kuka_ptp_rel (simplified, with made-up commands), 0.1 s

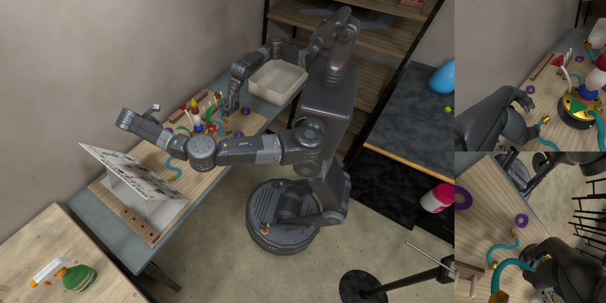R joints 74 37 -77 116 75 -72 -90, 434 -45 1021, 73 19 -66, -66 45 -60, 6, tips 15 36 124, 22 58 125, 5 57 125, -10 42 56, -22 42 51. L joints 92 31 -89 40 121 -79 -33, 599 234 1079, -34 -12 -93, -66 74 14, 32, tips 15 -23 124, 23 -70 125, 6 -71 125, -10 -40 66, -21 -39 60. Torso joints 370. Base. Camera 37 752 1876, 26 -54 -80, -92 -38 -4

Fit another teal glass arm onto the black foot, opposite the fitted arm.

R: PTP_REL {A1 -2.99, A2 0.00, A3 0.76, A4 0.34, A5 -7.41, A6 6.41, A7 1.32}
R: GRIP(0.0)
L: GRIP(32.4)
